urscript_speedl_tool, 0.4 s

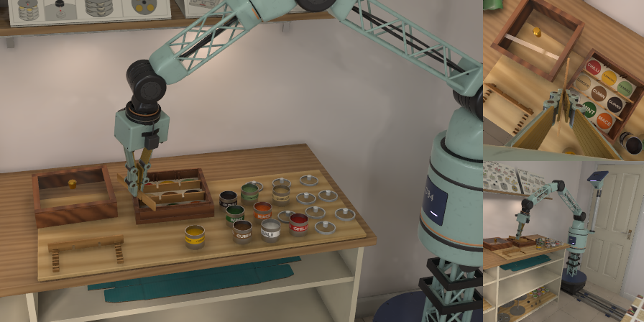R -270 952 1616, -14 98 15, 77 2 64, 4. Camera 1066, 1 47 88, 100 -2 0

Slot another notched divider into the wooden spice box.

speedl(in_tool([0.075, 0.186, 0.025, -0.18, 0.02, 0.96]), a=5)
rq_move(255)
